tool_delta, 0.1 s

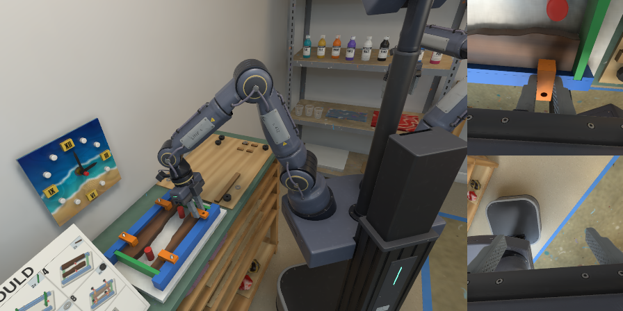R 629 455 1048, 0 100 0, 98 0 20, 110. L -163 644 638, 23 97 -12, 46 0 89, 21. Base. Camera 1591, -4 56 83, 100 7 0

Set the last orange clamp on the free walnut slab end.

R500500500 L502501506500500500479 B500500500
